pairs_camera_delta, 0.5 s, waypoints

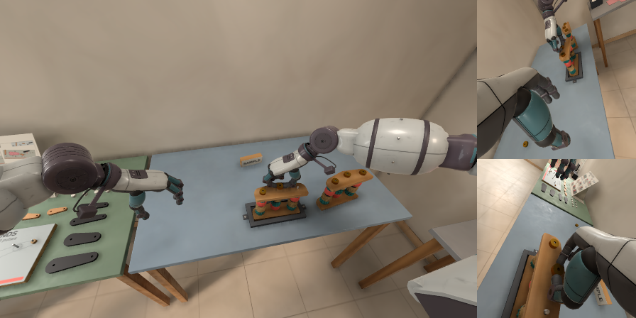R 158 107 733, 1 72 69, -100 -5 7, 11, tips 24 35 134, 26 78 135, 9 56 79. L -233 142 571, 1 72 70, -81 41 -42, 79, tips 22 -8 153, 34 -107 155, 9 -108 155. Camera 1528, 0 -72 -70

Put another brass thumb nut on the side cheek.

R: position x=+4 y=+0 z=+0 rotation rx=+0.3 ry=+23.3 rz=+23.4 grip=-3 thumb thumb_x=+1 thumb_y=+1 thumb_z=-1 index index_x=+1 index_y=-3 index_z=-1 middle middle_x=+0 middle_y=+0 middle_z=+0 | L: position x=+0 y=+0 z=+1 rotation rx=+0.0 ry=-0.4 rz=-0.2 grip=+1 thumb thumb_x=+0 thumb_y=+0 thumb_z=+0 index index_x=+0 index_y=+0 index_z=+0 middle middle_x=+0 middle_y=+0 middle_z=+0
